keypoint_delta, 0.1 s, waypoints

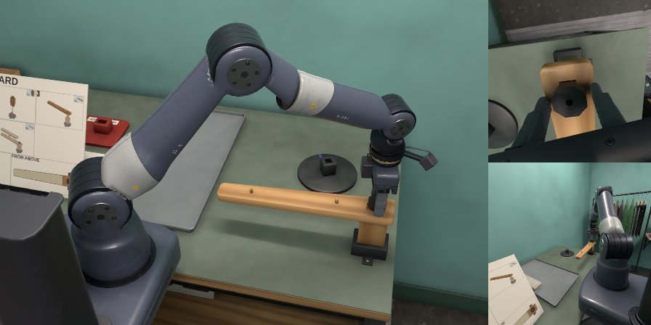R 269 852 878, 0 100 1, -9 1 -100, 51. Base. Camera 1008, -1 64 77, 100 2 0

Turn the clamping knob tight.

R499501500469500495532499503 B501500500
